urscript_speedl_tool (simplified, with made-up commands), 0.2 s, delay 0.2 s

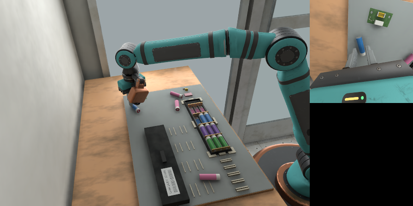R -126 595 843, 0 100 0, 84 0 54, 27. Camera 648, -3 58 81, 100 6 0

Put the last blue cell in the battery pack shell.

speedl(in_tool([0.000, -0.002, 0.033, 0.04, 0.00, -0.04]), a=5)
rq_move(193)
